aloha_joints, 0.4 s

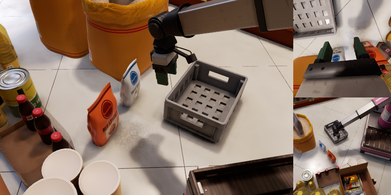R joints 54 60 191 195 0 -71 -16, 391 -626 282, -11 15 -98, 62 79 6, 61. Camera 585 19 854, -13 -69 -71, -98 18 1
[0.946, 1.054, 0.191, 0.195, 0.002, -1.242, -0.287, 0.65]

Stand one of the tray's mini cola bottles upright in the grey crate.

[0.859, 1.076, 0.206, 0.210, 0.039, -1.297, -0.077, 0.65]
